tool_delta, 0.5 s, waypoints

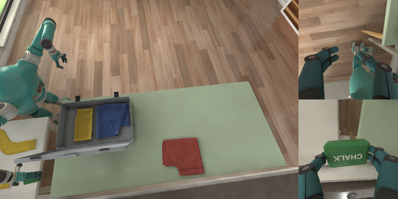R -785 1138 -59, 11 99 -6, 97 -9 24, 95, tips 0 -58 146, 12 54 147, -12 54 147. L -734 1046 808, 0 100 1, -8 0 -100, 47, tips 0 33 146, 12 -32 147, -12 -32 147. Base. Camera 1269, 0 91 42, 100 0 0

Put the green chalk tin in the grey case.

R636500467495507431485t500518501i500486500m500488501 L500500500500500500501t500500500i500500500m500500500 B500500500
